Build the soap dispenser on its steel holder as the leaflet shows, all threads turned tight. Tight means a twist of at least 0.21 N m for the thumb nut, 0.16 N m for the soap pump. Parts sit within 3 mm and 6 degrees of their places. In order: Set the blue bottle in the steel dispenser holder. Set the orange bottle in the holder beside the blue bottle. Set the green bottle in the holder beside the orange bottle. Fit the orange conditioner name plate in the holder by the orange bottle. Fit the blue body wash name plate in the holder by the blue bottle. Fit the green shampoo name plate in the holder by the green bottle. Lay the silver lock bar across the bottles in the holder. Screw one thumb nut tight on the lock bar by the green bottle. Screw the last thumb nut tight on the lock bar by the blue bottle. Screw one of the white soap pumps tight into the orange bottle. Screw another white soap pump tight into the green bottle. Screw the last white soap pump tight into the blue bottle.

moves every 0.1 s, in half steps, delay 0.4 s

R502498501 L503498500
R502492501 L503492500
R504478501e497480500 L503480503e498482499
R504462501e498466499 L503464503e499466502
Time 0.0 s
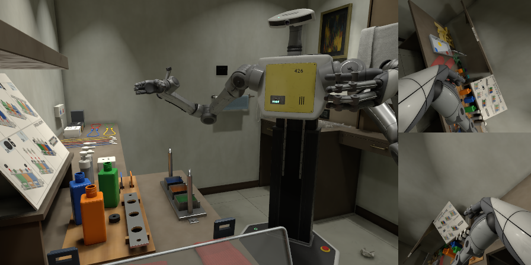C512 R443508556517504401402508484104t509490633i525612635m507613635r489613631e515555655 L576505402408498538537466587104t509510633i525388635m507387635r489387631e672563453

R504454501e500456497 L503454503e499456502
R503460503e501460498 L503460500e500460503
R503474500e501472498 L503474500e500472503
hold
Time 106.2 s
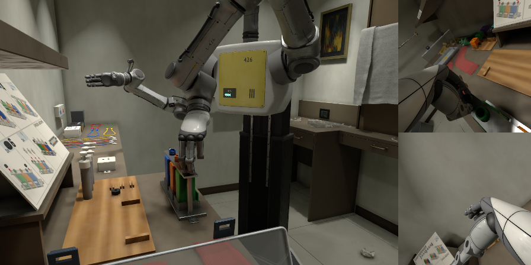C512 R389499553499504400400508501104t509490633i525612635m507613635r489613631e477546637 L493558411501600499534500594018t516468634i526433635m507434635r489454560e548438409

L500498503503612503500t499477492
L500498503502582501500t499478492
L503498503502538501500t499478493i497512496
L503498503t499478493i497511496m499508497
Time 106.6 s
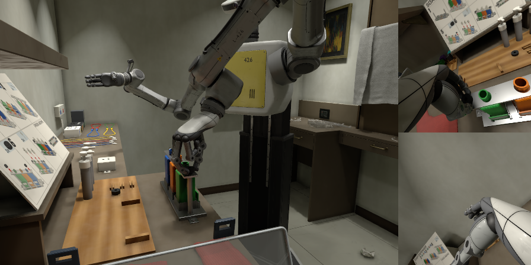C512 R389499552499504400400508501104t509490633i525612635m507613635r489613631e477546637 L493558411501600499587499549018t516467634i527433635m507433635r489454560e562439402

Lt499478493
Lt499478493m500508497
Lt499479493
Lt499486496i498508498m500506498
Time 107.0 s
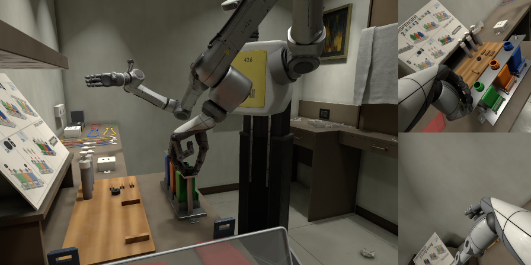C512 R388499553499504400400508501104t509490633i525612635m507613635r489613631e477546637 L492558411500600499600500493018t516468634i527434635m507434634r489454560e561434405

Lt500497499i500502499m500501499
Lt500500499i500499500m499500500
Lt500500499m500499500
Lt500501500i500499500m500499500
Li500499500m500498500
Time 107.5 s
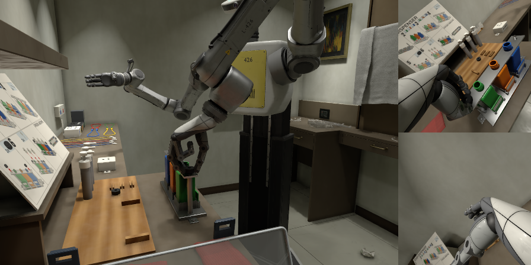C512 R388499552499504400400508501104t509490633i525612635m507613635r489613631e477546637 L492558411500600499600500494019t515468634i526433635m506433635r489454560e561434405

Lt500503500i500496500m500496500
Lt499504500i499494500m500494500r500502504
Lt500503500m501494500r500503507
Lm501497500r500502508
L503494500r500501506
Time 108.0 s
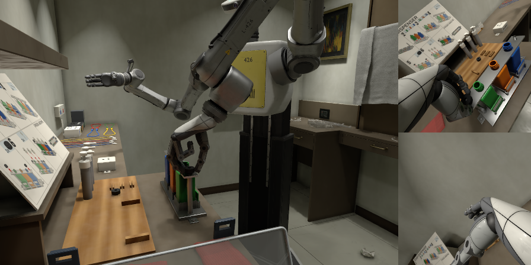C512 R388499553499504400400508501104t509490633i525612635m507613635r489613631e477546637 L493558411500600500600500494024t515471634i527430635m506430635r489454560e561434405

L503478500m500501500r500500504
L503466500502486501500
L500476503502448501500r500500502
L502492501500410500500r500500501e542540462
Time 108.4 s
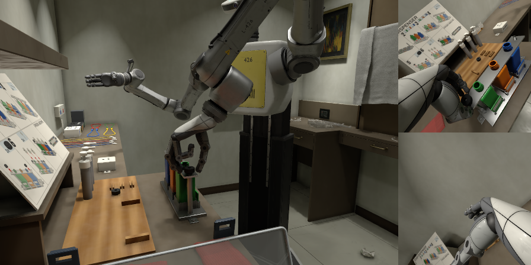C512 R388499552499504400400508501104t509490633i525612635m507613635r489613631e477546637 L493558411500600500600500494032t515473634i526425635m507425635r489457568e561434405

L507500498501392498500e518552463
L504498498500390500500
L502498501497390500500e436528504
L500500503498388499500
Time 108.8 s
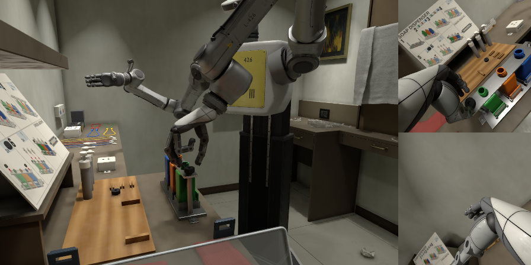C512 R389499553499504400400508501104t509490633i525612635m507613635r489613631e477546637 L492554411500600500596500528032t515474634i526425635m507426635r489457571e566434403

L500500503498388499500e409522528
L502500501498390499500
L503500500498390499500
L503500500500390500500
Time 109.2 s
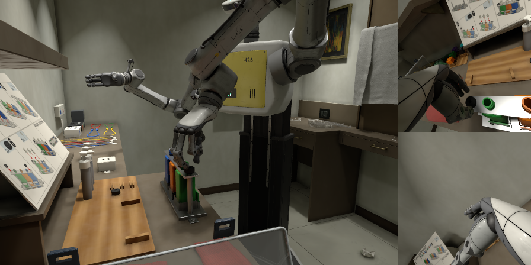C512 R389499552499504400400508501104t509490633i525612635m507613635r489613631e477546637 L493553411500600500557500582032t515474634i526425635m507426635r489457571e562440401

L503500500500388500500
L502500501498388499500e455544510
L502500501498388499500
L502500501500390500500
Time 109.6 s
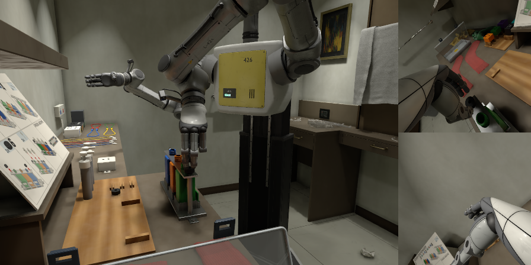C512 R388499553499504400400508501104t509490633i525612635m507613635r489613631e477546637 L493553411500600500481500598032t515474634i526425635m507426635r489457571e546445406

L503500500502390501500
L503502500502390501500
L501502498500390500500e512546479
L501500498500390500500
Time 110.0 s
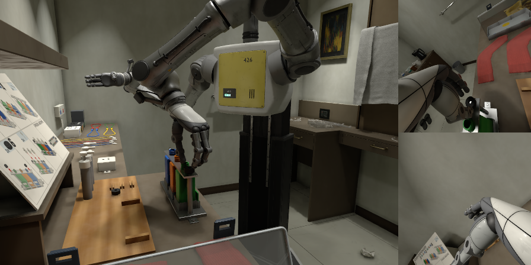C512 R388499553499504400400508501104t509490633i525612635m507613635r489613631e477546637 L493553411500600499412500547032t515474634i526425635m507426635r489457571e538456406

L503500500502388501500
L504500498500388503500e554526464
L504500498500388503500
L504500498502390501500
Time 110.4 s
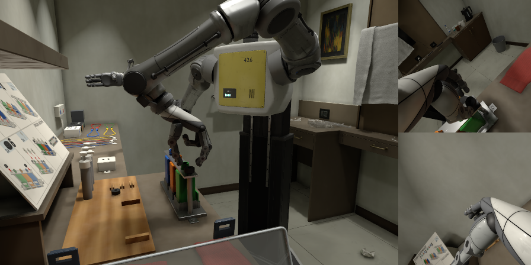C512 R389499552499504400400508501104t509490633i525612635m507613635r489613631e477546637 L492553411501600499402500480032t515474634i526425635m507426635r489457571e539463403

L504500498502388501500
L501500498500388503500e591494469
L503500500500388503500
L503498500500390503500
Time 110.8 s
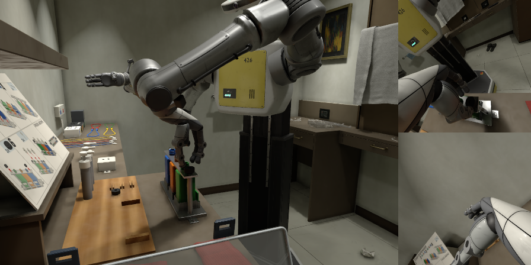C512 R389499552499504400400508501104t509490633i525612635m507613635r489613631e477546637 L493553411501600499445500416032t515474634i526425635m507426635r489457571e549468396

L504498498500390503500
L503498500500388503500
L503500500499388504500
L503500500497388503500
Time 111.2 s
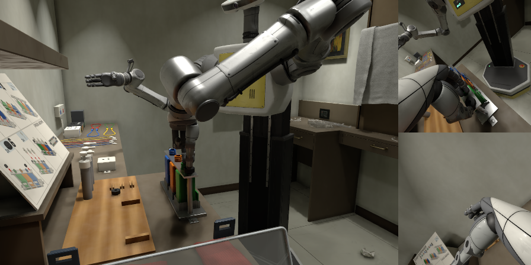C512 R389499553499504400400508501104t509490633i525612635m507613635r489613631e477546637 L493554411501600500530499405032t515474634i526425635m507426635r489457571e573466389

L500498503499390502500
L500496503500396503500
L502494501499412504500e442414545
L504496498496426502500e456450531
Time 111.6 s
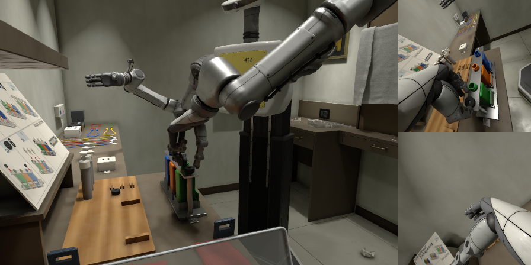C512 R389499552499504400400508501104t509490633i525612635m507613635r489613631e477546637 L493554411501600500584499446032t515474634i526425635m507426635r489457571e584460389

L508500496496434499500e462476520
L507502495496422499500e459492512
L503498497497406500500e456514503
L506506502497424497500e465532492
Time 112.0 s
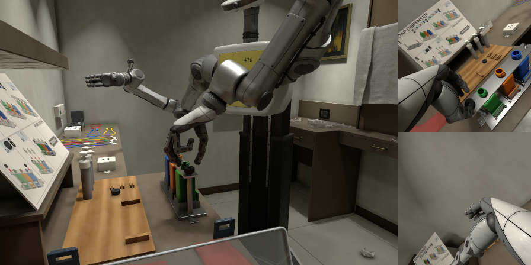C512 R388499553499504400400508501104t509490633i525612635m507613635r489613631e477546637 L492553412499600502599500512032t515474634i526425635m507426635r489457571e577441397

L508516506
L505518504496492499500e490534487
L504514501e502532486
L506508499
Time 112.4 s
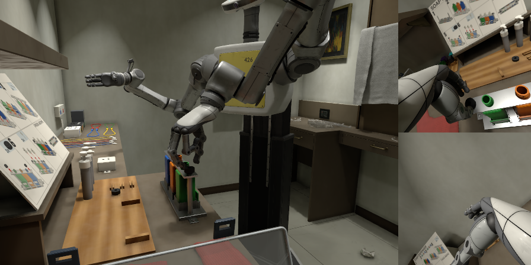C512 R389499552499504400400508501104t509490633i525612635m507613635r489613631e477546637 L492553411499600502576499565032t515474634i526425635m507426635r489457571e570439399

L503502500
L502500501
hold
hold
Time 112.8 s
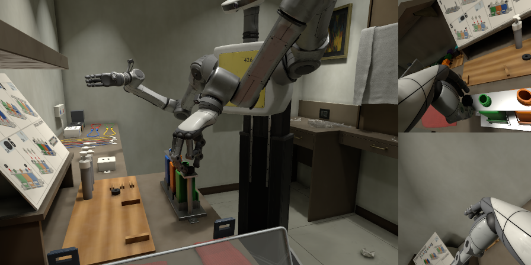C512 R389499552499504400400508501104t509490633i525612635m507613635r489613631e477546637 L493557411500600500571500571032t515474634i526425635m507426635r489457571e568447396

hold
L504498498t500499500i500502500m500502500e504506495
L504498498t501496500i500505500m500504500e509512492
L504500498m500504500
L504500498500508500500t501497500i500505500m500504500
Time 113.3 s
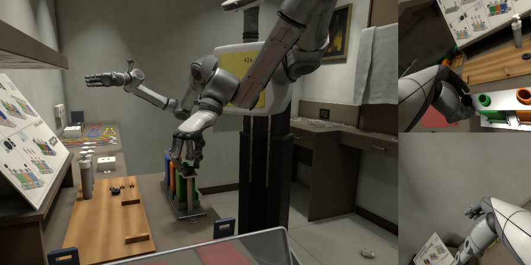C512 R388499553499504400400508501104t509490633i525612635m507613635r489613631e477546637 L492557412500600500571500570032t515474634i526425635m507426635r489457571e568447396

L502500501500546500500t500497500i500504500m500504500e560536475
L504500501500586500500i500504500m500499500e599552465
L507500498502608501500t500501500i500501500m500501500
L507498498502614501500t501485496i499507498m500508497r500500499
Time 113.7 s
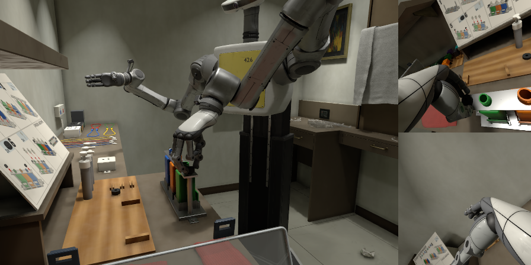C512 R389499552499504400400508501104t509490633i525612635m507613635r489613631e477546637 L493557411500600500571500570024t515470634i526429635m507429635r489457571e570449395

L503498500502616501500t503469488i497517494m499516493r500500497
L502496501502616501500t504462483i496522491m499520491
L502496501502614501500t504465484i497521492m499517492r500500497e439482514
L502496501502614501500t504466485m500516493r500500497e438516503
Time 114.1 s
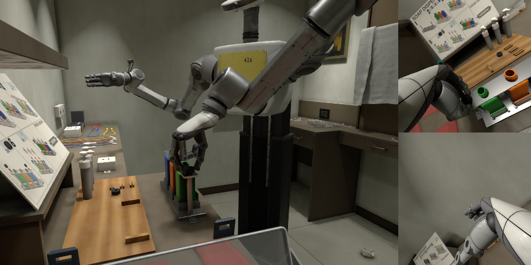C512 R389499552499504400400508501104t509490633i525612635m507613635r489613631e477546637 L493558411501600500596499528023t515470634i526432636m507429635r489457571e583455391

L504496501501616498500t503468486i498518493m500513494r500500497e444550492
L504496501501616498500t502472490i497515495m500511495r500500497e444570490
L506498499500614497500t502477492i497513496m499510496r500499497
L504498501500614497500t501481494i497511497m499508497r500499497e410546514
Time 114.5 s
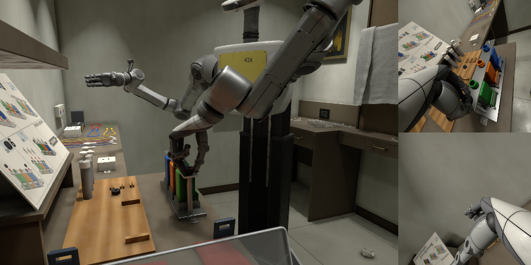C512 R388499552499504400400508501104t509490633i525612635m507613635r489613631e477546637 L493558411499600499581500441017t516467634i526433635m506434634r489457568e575451393

L504498501500614497500t501485496i497510497m500507497r500499497e408546520
L504498501498614499500t500487496i498509497m501505498r500499498
L503498500498614499500t500488497
L503498500498614499500t500487496i499508497r500498499
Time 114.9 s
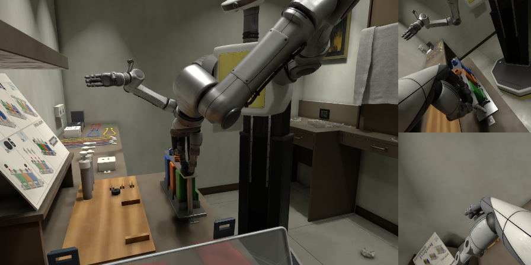C512 R388499552499504400400508501104t509490633i525612635m507613635r489613631e477546637 L493558411499600500521500402018t516467634i527432636m507433635r489456564e566460392

L503498500498614499500t501484495i498509497m500506497
L503498500498612499500t501483495m499507497e435474547
L503498500498612499500t501480494i498511497m499508497
L503498500498614499500t502477492i498512496m500509496
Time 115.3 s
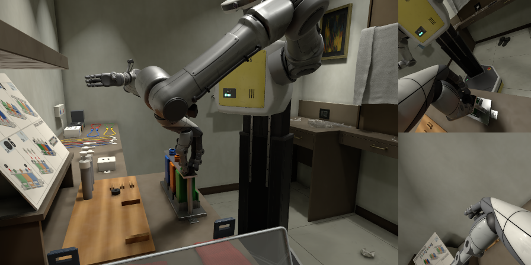C512 R388499553499504400400508501104t509490633i525612635m507613635r489613631e477546637 L493558411499600501443500418019t516468634i526433636m507433635r489455561e549466397

L503498500498614499500t502476492i498513496
L503498500497612500500t501477492i498512496
L503496500499612502500t501478492e495450525
L503496500500612500500t501479493
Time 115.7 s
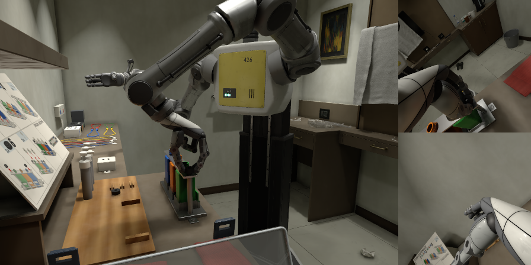C512 R388499553499504400400508501104t509490633i525612635m507613635r489613631e477546637 L493558411500600501400500495019t516468634i526433636m506433635r489453560e535459407

L503496500498612499500t501479493
L502496501500612500500t501479493i498511496m500508497
L502498501500614500500t501479493e537456497
L503498500499614502500t501479494
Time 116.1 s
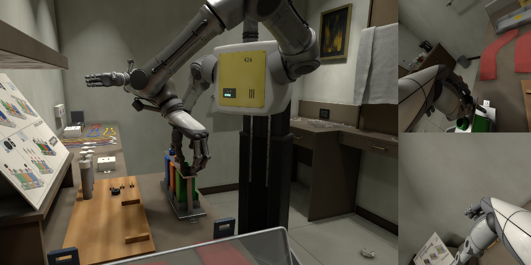C512 R389499553499504400400508501104t509490633i525612635m507613635r489613631e477546637 L492558411500600500428500569018t516468634i526433636m507433635r489453560e535449411

L502496501499612502500t501480494m499508497
L502498501500612500500t501479494e567474475
L504498501502612501500t501480494e583488463
L504498501502612501500t501481494i498511497e599508450
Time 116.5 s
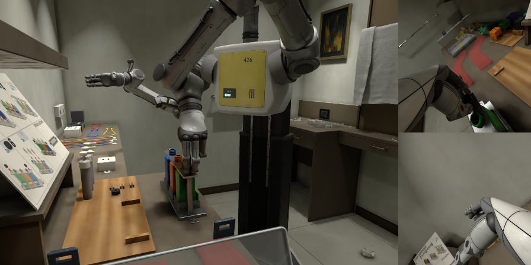C512 R389499552499504400400508501104t509490633i525612635m507613635r489613631e477546637 L492558411500600500501500600019t516468634i526433635m507433635r489453560e542440411

L504498501502612501500t500482494m500507497e594514456
L504498501500614503500t500483495i498511497
L502498501500614503500t500484495
L502498501502606501500t500484495
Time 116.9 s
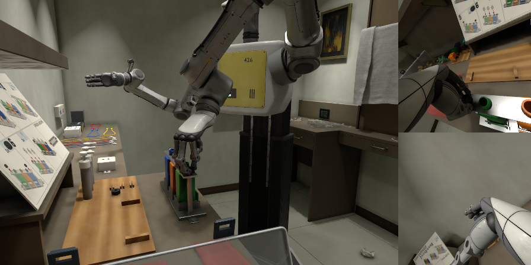C512 R389499552499504400400508501104t509490633i525612635m507613635r489613631e477546637 L492558411501600500566499575018t516467634i526432635m506433635r489453560e554437406

L503498500503566500500t500484495i498510497
L503498500501526498500t500484495m501506497
L504498501t500484495
Lt500484495
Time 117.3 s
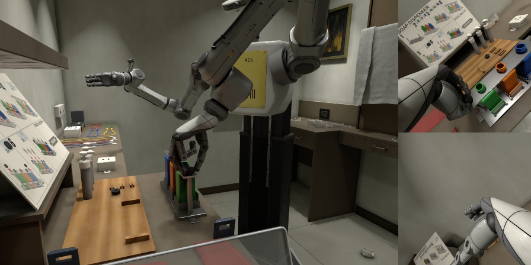C512 R389499552499504400400508501104t509490633i525612635m507613635r489613631e477546637 L493558411500600499600500494018t516467634i526432636m506433635r489453560e559433406

Lt500488497i498508498m500505498
Lt500496499i499503499m500502499
Lt500501500i500501500m499500500
Li500500499
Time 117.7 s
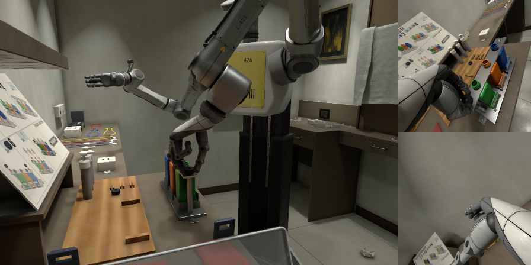C512 R388499552499504400400508501104t509490633i525612635m507613635r489613631e477546637 L493558411500600500596500473019t516467634i526432636m507432635r489453560e557433408

Lt500501500i500499500m500499500
Lt500501500
Lt500503500i500497500m501497500
Lt499505500i500494500m501495500r500501503
Lt499504500i500495499m500494499r500501506
Lt500501500i499498500m500497500r500501506
L503496500i499500500r500501506
L503480500r500502505
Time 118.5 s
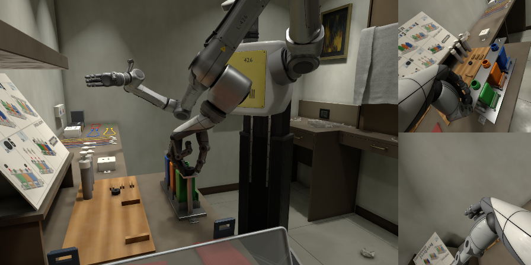C512 R389499553499504400400508501104t509490633i525612635m507613635r489613631e477546637 L493558411500600500596500474024t515470634i526429636m507429635r489453560e557433408

L503468500502492501500m500501500
L500472500500454503500r500501502
L500490500499414502500
L504498501500392500500e558546449
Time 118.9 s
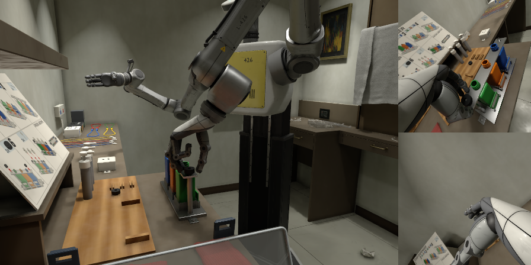C512 R388499553499504400400508501104t509490633i525612635m507613635r489613631e477546637 L493558411500600500596499474032t515473634i526425636m507424635r489455567e557432408

L508500499501386498500
L506498499500384500500e482546477
L502498501500386500500
L500498503497386500500e414522519
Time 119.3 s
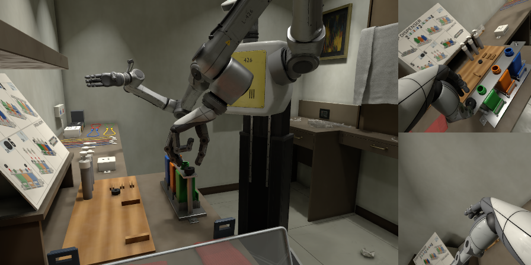C512 R388499553499504400400508501104t509490633i525612635m507613635r489613631e477546637 L492553411500600500599500514031t515473634i525425636m507425635r489457571e566433404

L502500501498386499500
L502500501498386499500
L503500500498386499500e421534526
L503500500498386499500
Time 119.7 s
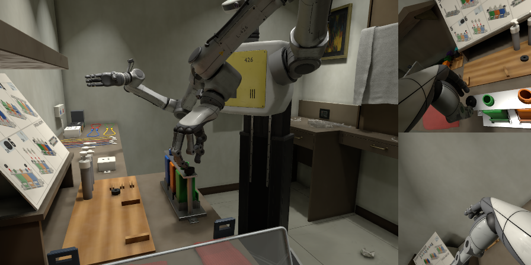C512 R389499552499504400400508501104t509490633i525612635m507613635r489613631e477546637 L493553411500600501566499575031t515473634i525425636m507425635r489457571e563440401

L502500501500386500500
L502500501500386500500
L503500500500386500500e467550502
L501500498500386500500
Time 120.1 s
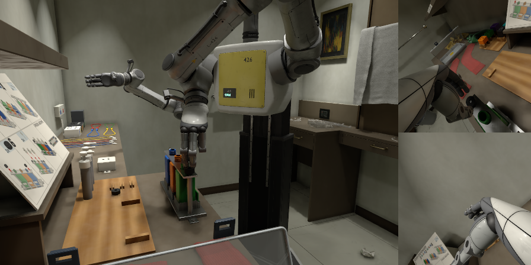C512 R388499552499504400400508501104t509490633i525612635m507613635r489613631e477546637 L493553411500600500481500598031t515473634i525425636m507425635r489457571e543447407

L501500498500386500500
L503502500503386500500
L503502500502386501500e519546474
L503500500500386500500
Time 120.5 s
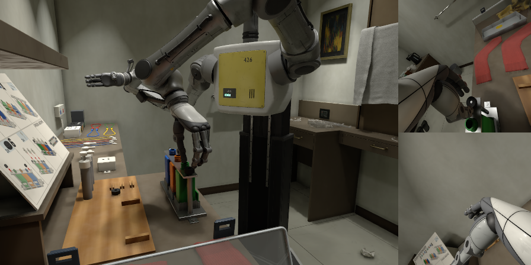C512 R388499553499504400400508501104t509490633i525612635m507613635r489613631e477546637 L493553411500600500421500562031t515473634i525425636m507425635r489457571e538454407

L504498498500386500500
L504500498502386501500e556524464
L504500498500386503500
L504500498500386503500
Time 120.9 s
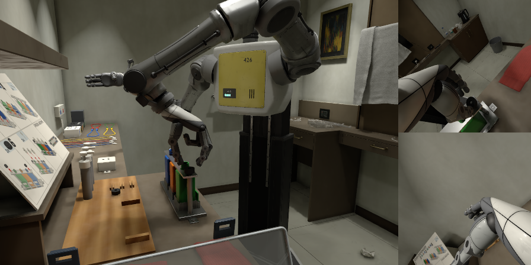C512 R388499552499504400400508501104t509490633i525612635m507613635r489613631e477546637 L493553411500600500401500485031t515473634i525425636m507425635r489457571e540464403

L503500500500386503500
L504500498500386503500
L503500500500386503500
L503498500500384503500e599478484
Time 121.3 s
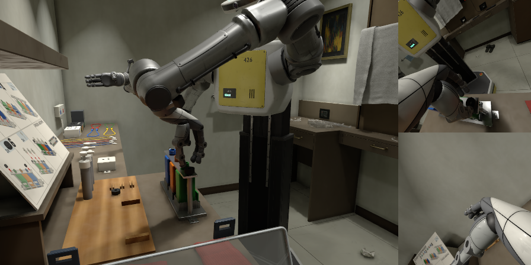C512 R388499552499504400400508501104t509490633i525612635m507613635r489613631e477546637 L493553411501600499452500412031t515473634i525425636m507425635r489457571e555468394

L503498500500384503500
L503498500500386503500
L504498501499386504500
L503498503499386504500
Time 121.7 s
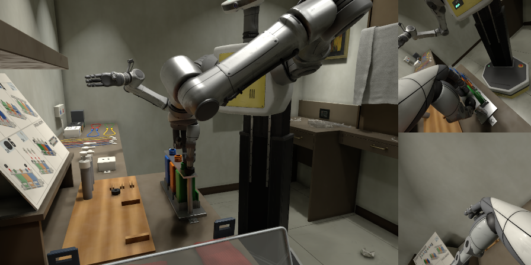C512 R389499552499504400400508501104t509490633i525612635m507613635r489613631e477546637 L493554411501600500531499405031t515473634i525425636m507425635r489457571e575465389

L502496504499388504500
L497494503499400504500e434400551
L501494498496410502500e444438539
L507500495497412497500e451470524
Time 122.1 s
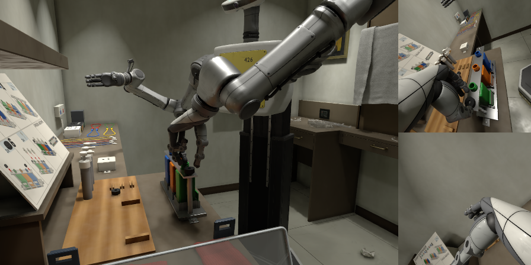C512 R389499552499504400400508501104t509490633i525612635m507613635r489613631e477546637 L493554411502600500586499448031t515473634i525425636m507425635r489457571e584457390

L509502495497404497500e453498510
L508504499496406499500e456524497
L510516503496442499500e471538488
L506522505496478499500e483540486
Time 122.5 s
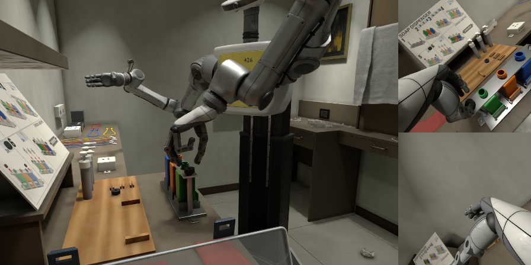C512 R388499553499504400400508501104t509490633i525612635m507613635r489613631e477546637 L491553412499600502598501518031t515473634i525425636m507425635r489457571e575439398

L502520501e494534485
L503512500e499526489
L503504500e502514494
hold
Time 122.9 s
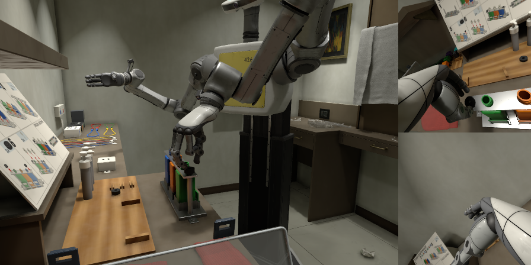C512 R388499552499504400400508501104t509490633i525612635m507613635r489613631e477546637 L493554411500600501572499570031t515473634i525425636m507425635r489457571e568442398

hold
hold
L503500500t500498500i500504500m500502500e501506496
L501500498t501496500i500506499m500505500e502514494
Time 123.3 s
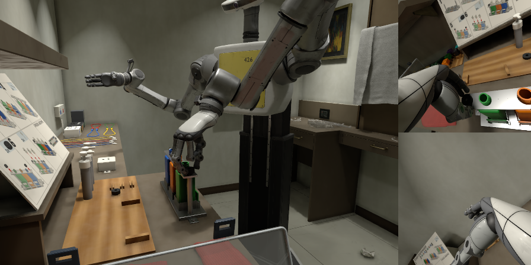C512 R389499552499504400400508501104t509490633i525612635m507613635r489613631e477546637 L493558411500600500571500571031t515473634i525425636m507425635r489457571e568448396

L501500498i500506499e505508494
L503500500500508500500t501496500i500505500m500505500e511512493
L503500503501544498500t500501500i500499500m500501500e561538473
L504500501500584500500t501484496i499506498m500508497r500500499e596552466
